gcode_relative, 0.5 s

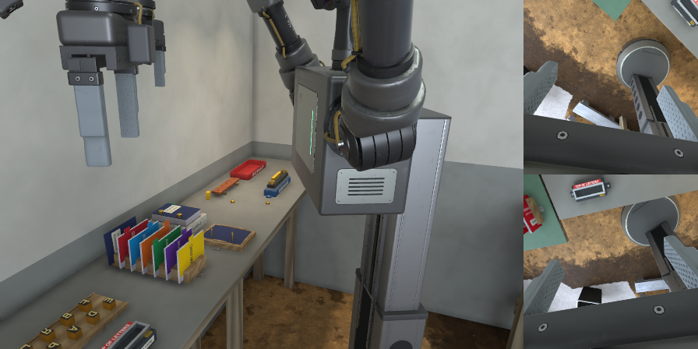R 480 38 597, -1 6 -100, -42 -91 -5, 110. L 426 445 573, 0 0 -100, 0 -100 0, 110. Base. Camera 307 857 668, -8 -95 -31, -100 8 2

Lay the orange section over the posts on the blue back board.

T1 G91 G1 X31.6 Y-21.5 Z-39.5 A2.4 B4.6 C-35.0 S110.0
